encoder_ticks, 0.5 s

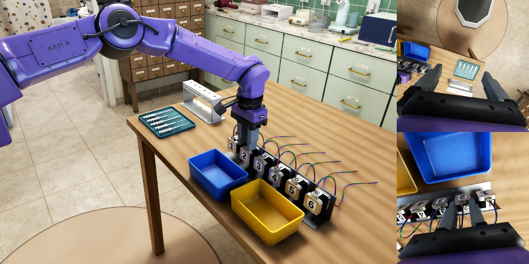R joints 104 0 -31 48 55 -72 2, 650 -382 93, 3 0 -100, 15 99 0, 30. L joints 151 -10 44 73 15 -96 75, 462 -60 381, 0 0 -100, 0 100 0, 94. Torso joints 763. Camera 59 -841 578, 57 64 -52, 74 -67 -1
3235,2048,1693,2597,2674,1230,2075,30,3766,1936,2553,2876,2222,959,2901,94,763

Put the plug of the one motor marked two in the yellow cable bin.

3230,2049,1693,2593,2673,1232,2075,15,3766,1935,2553,2875,2222,959,2901,94,763
